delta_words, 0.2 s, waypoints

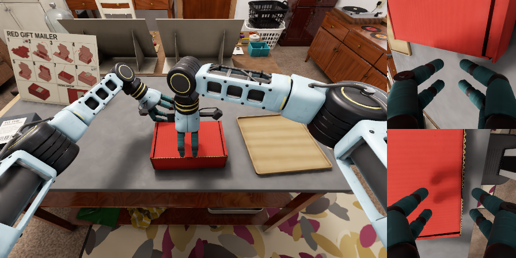R -15 434 321, 1 100 -9, 2 -9 -100, 62, tips 19 -42 132, 19 37 131, -19 37 131, -19 -40 131. L -89 480 489, 65 76 -2, -76 65 -3, 22, tips 19 19 131, 19 -19 131, -19 -19 131, -19 19 131. Base. Head 0 49. Camera 1328, 0 75 66, 100 0 0

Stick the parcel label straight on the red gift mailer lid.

R up 23 close 3t500503500i500500500m500500500r500502500 L right 1 up 23 near 1 tipaway 0 open 1t500500500i500500500m500500500r500500500 B500500500
